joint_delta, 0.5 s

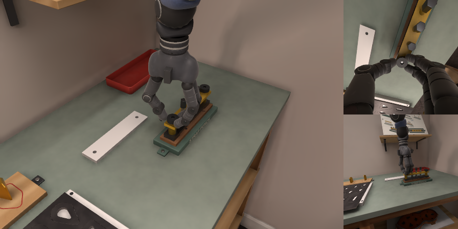R joints 141 27 -135 108 -60 37 -54, 726 -181 957, -1 0 -100, -80 -60 1, 20, tips 0 -22 175, 15 21 178, -15 20 177. Torso joints 465. Base. Camera 297 172 1403, 60 -50 -62, -61 -79 4

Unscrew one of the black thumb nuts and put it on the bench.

R501501501500499500503510t500495501i500505500m500505500
